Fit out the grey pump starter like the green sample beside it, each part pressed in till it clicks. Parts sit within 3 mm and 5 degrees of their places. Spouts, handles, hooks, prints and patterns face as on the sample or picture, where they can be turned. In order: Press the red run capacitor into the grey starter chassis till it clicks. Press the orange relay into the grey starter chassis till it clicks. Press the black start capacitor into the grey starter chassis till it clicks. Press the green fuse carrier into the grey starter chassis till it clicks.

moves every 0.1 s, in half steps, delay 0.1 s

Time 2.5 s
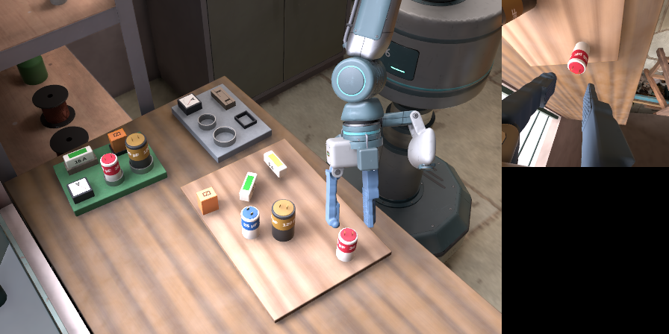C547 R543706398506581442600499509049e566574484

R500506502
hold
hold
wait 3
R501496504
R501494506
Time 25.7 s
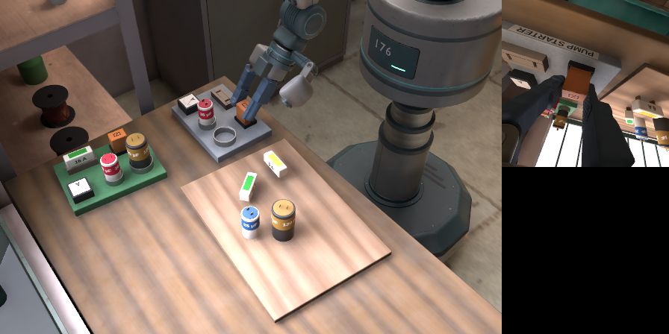C547 R489721489450580468557502418034e532576516

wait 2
R500524498
R500522498
R502510498
R504498499
R504494499
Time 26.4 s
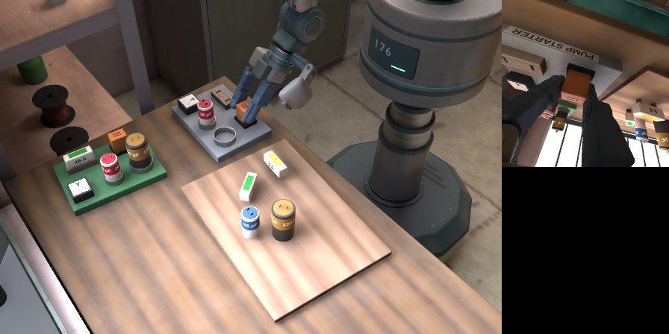C547 R489723489450580467557502418034e531578516

hold
hold
R504496499498500498511
R504498499
R505498497
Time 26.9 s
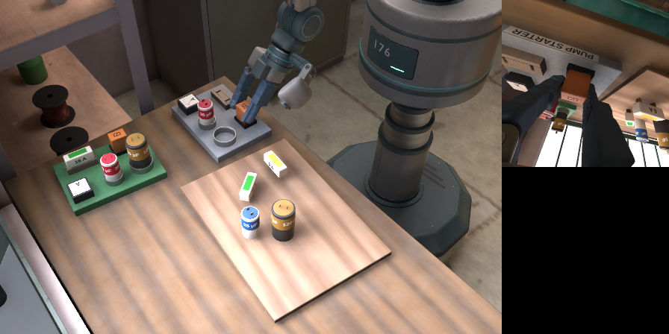C547 R489723489451581467557501418036e531577516

R505492495
R505480495500500500500
R505464497
R505442495
R505422487
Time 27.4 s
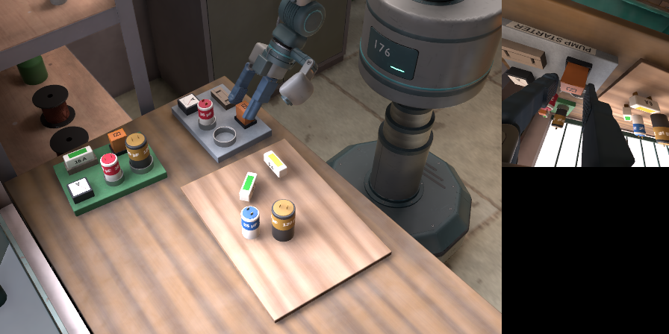C547 R490718488452581467557500418045e534574517

R510420457500502500500
R515432430500504500500
R519450408500506500500
R521460402500506500514
R521468400500506502500
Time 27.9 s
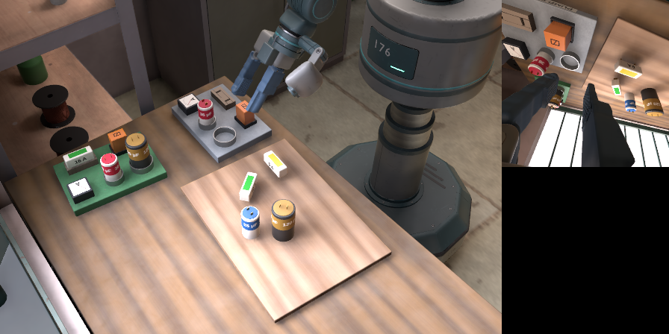C547 R493702472451581469554500416045e550561515

R521472400500508502500
R521478398500508500500
R521482398500508500500
R521488398500508500500
R521492398500508500500
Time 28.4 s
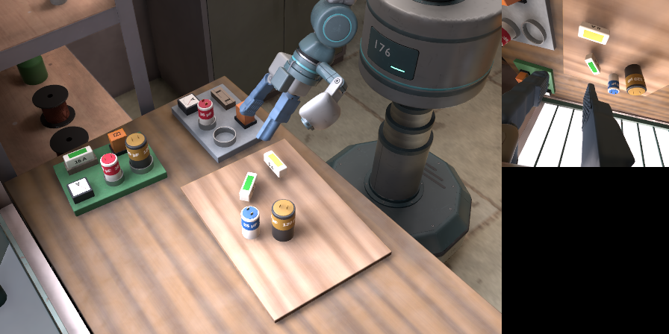C547 R499696444448581472548501413059e561561502

R521496398500508500500
R521500398498506502500
R521508402498506500500
R519518410498506500500
R516526428
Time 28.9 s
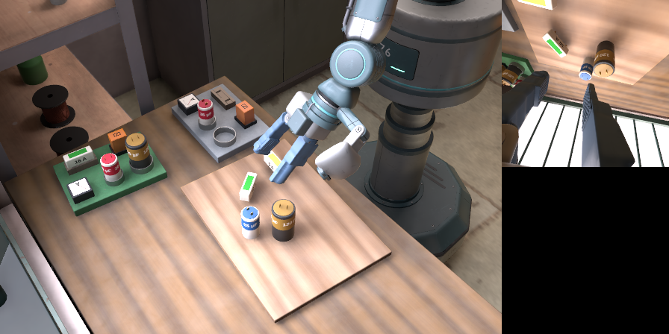C547 R504697417447581476543501409059e567570488

R512532447
R505528472
R504522489
R502510498
R500502502500500500500
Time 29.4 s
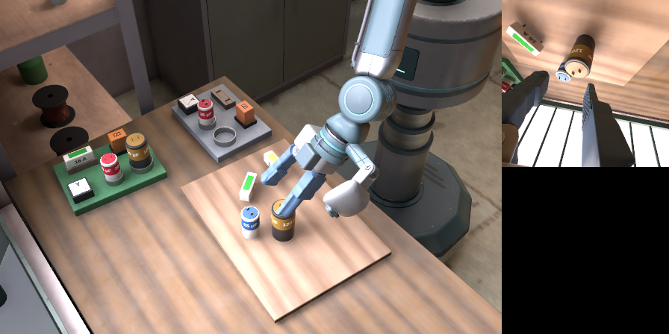C547 R507704407446581476542501409059e568579479

hold
hold
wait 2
R501496506
R499496508
hold
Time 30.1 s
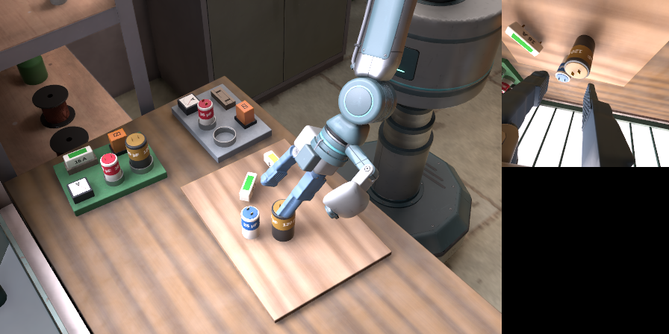C547 R507705407446581476542501409059e568580479

hold
R502498502
hold
R504500501
R508504500498502500500
R508512500
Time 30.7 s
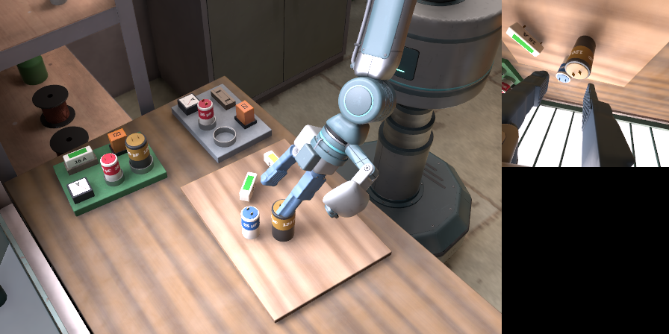C547 R507705407446581476542501409059e568580479

R506524501498500500500
R502536502
R500544502
R499540504
R499532506
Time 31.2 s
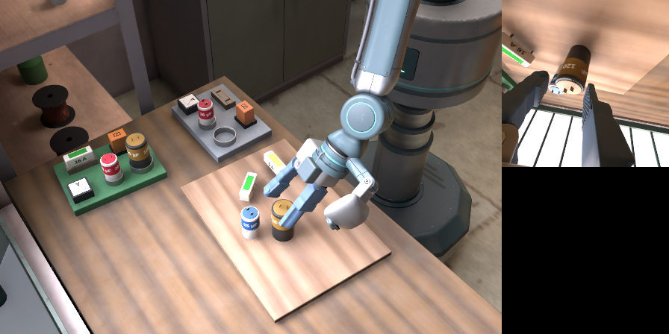C547 R508714406447581476541500409059e567585475

R499518508
R499508506
hold
hold
R502496502500500500460
R502496502500500500460
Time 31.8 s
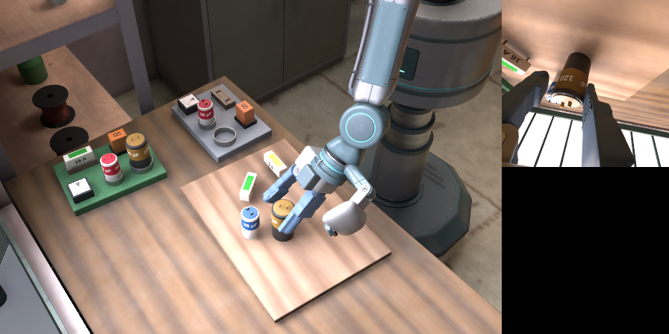C547 R507718407447581476541500409059e566588474

R500496502500500500460
R499498504500500500460
R499498504500500500490
R501496504500500500490
R501490504500500500490
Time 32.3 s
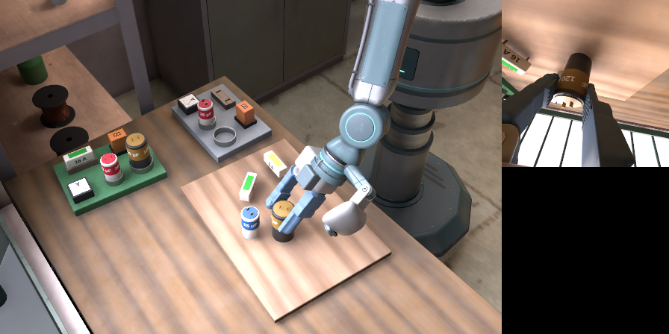C547 R507718407447581476541500409044e566588474

R499474506
R493456517498502500500
R480440543498508500500
R466436571500516500500
R457444589502524500500
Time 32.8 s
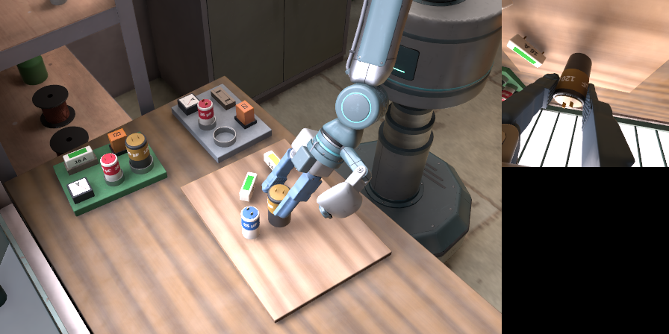C547 R504709413446581477538499407044e566582478

R450458603502530500500
R449470608500532500500
R447476610500534500500
R447482610502534500500
R447490610502534500500
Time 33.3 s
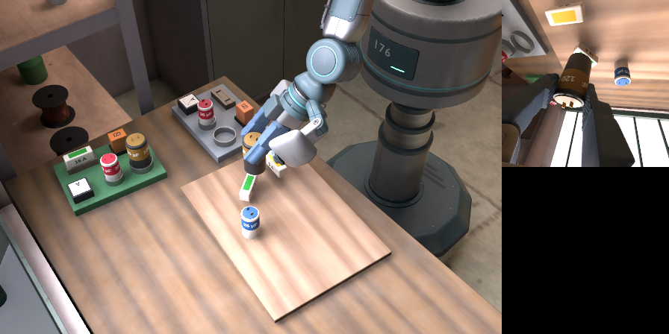C547 R493700436442581490515499401044e561571490

R448498612502534500500
R449504610502532500500
R449514606502530500500
R456526593500524502500
R466536571500516502500
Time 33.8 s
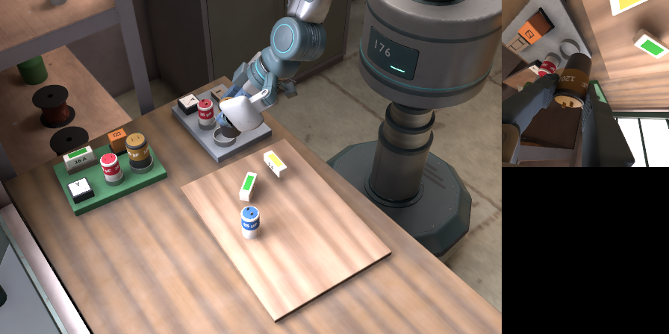C547 R478701465443581508486500401044e552569499

R481538545500508500500
R492534523502504500500
R499522508
hold
hold
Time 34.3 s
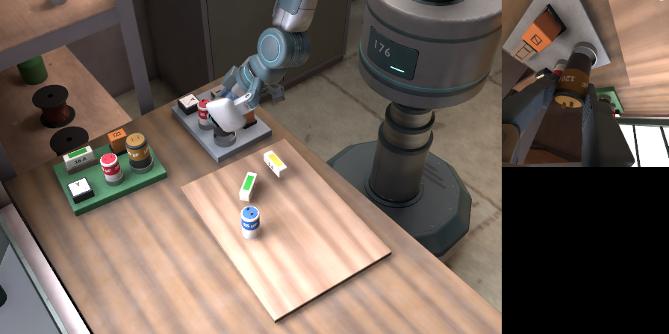C547 R473710475443581513477500403044e545575500

hold
R502498502
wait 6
R502498498
hold
hold
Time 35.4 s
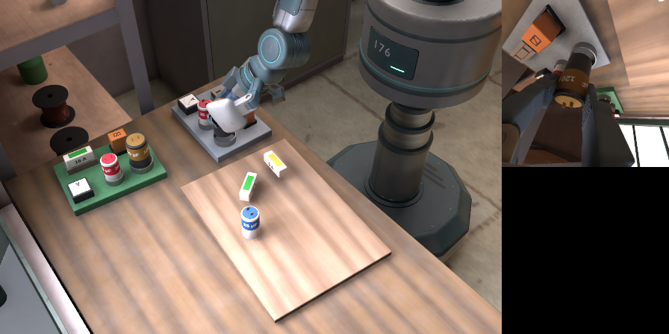C547 R473710475443581513478500403044e545575499

hold
R504498499
R505500495500498502500
R505502497
R504504501
R502504500
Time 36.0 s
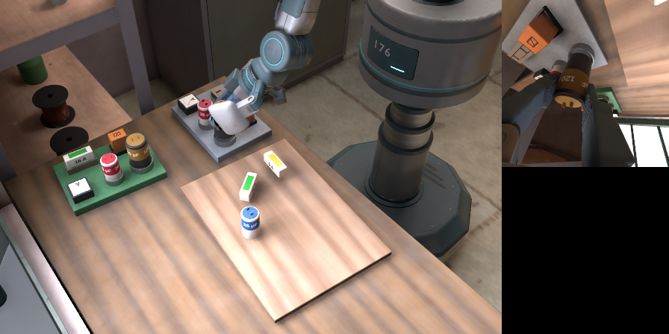C547 R474711474442581513478500402044e545576499

R502506500
R502514500
R502524502
R500528502
R498530502
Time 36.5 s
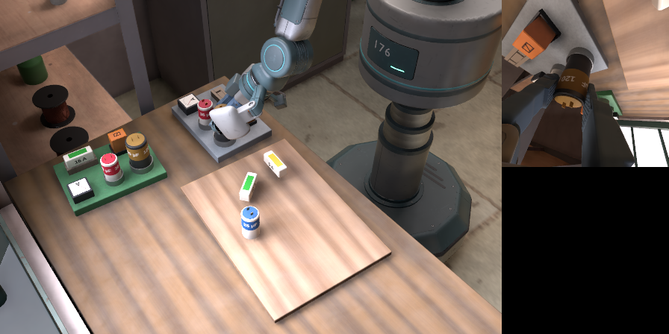C547 R474715474442581513478500402044e544579497

R498530502
R496540499
R496542501
R498536502496500497460
R498528502498500498490
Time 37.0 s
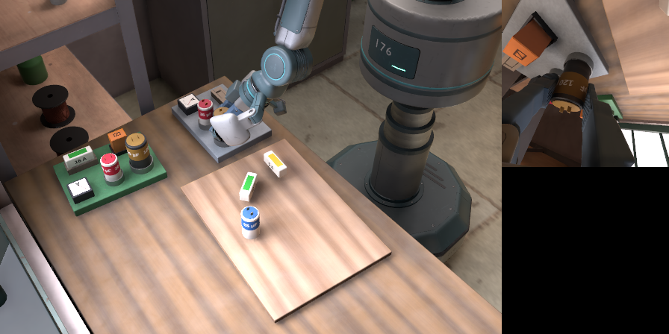C547 R473718474442580513478501402045e542582496

R498526502498500498490
R498526502498500500490
hold
R498524500
hold
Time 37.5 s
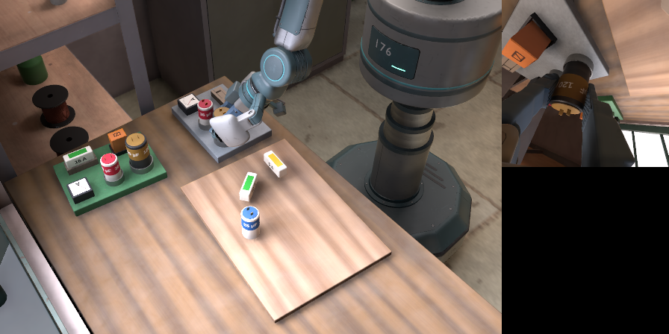C547 R473719475442580514478501402044e542583495

hold
R500508500
R502496500
R502492500
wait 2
R502496500498498500512
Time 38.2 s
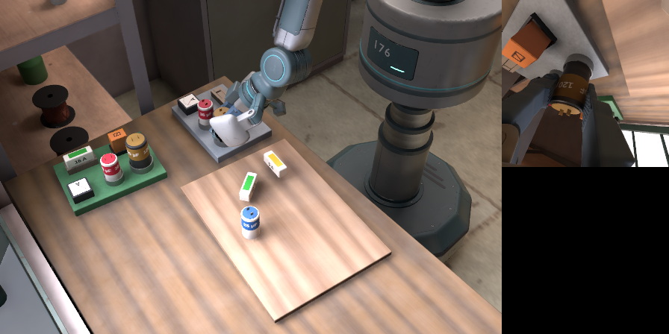C547 R473719475442580513478501402044e542582496

R502500498
R501498496
R501494494
R501482496
R500468500
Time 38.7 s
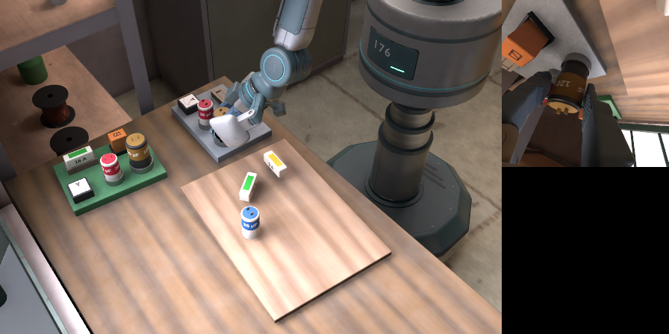C547 R473719474442581513479500402056e542582496

R502446500
R505428493
R513428466500504498500
R520446437500504498520
R527474413500504498500
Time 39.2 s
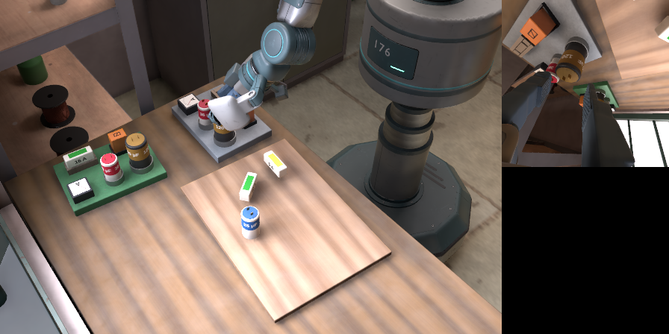C547 R475703469443581513478500403056e548573499

R530498406500504500500
R530516404498506498500
R530526408498506498500
R526534415498504500500
R524542425498504500500
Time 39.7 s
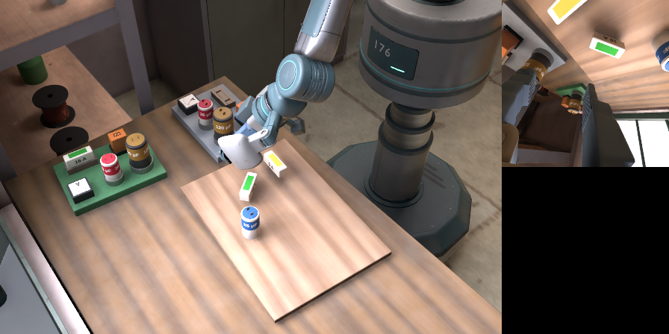C547 R482706444445582516473500404076e554580487

R519544443
R514540460
R508530479
R503520493
R500510500
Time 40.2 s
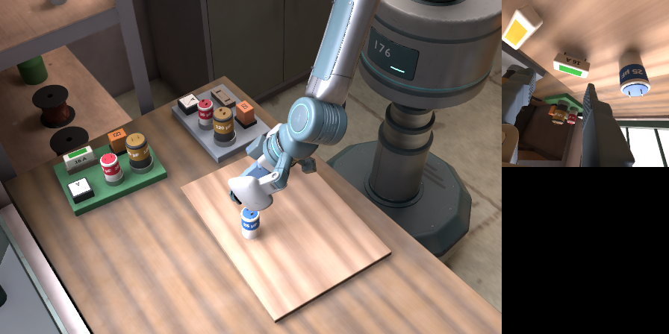C547 R486716432445582516471500404076e556593477

hold
R500498502500500500500
hold
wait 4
R499496504
hold
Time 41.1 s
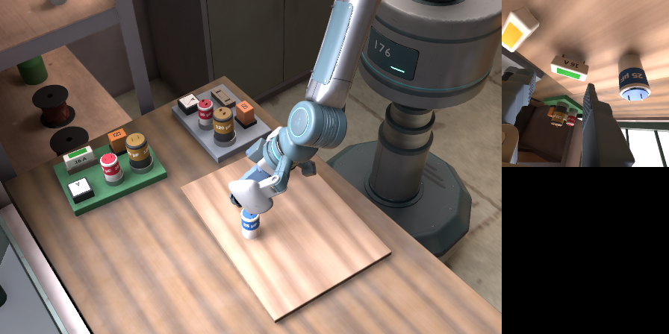C547 R486717432445582516472500404076e555594476

hold
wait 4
R499506504
R499514504498500500500
R499524504
R501528504
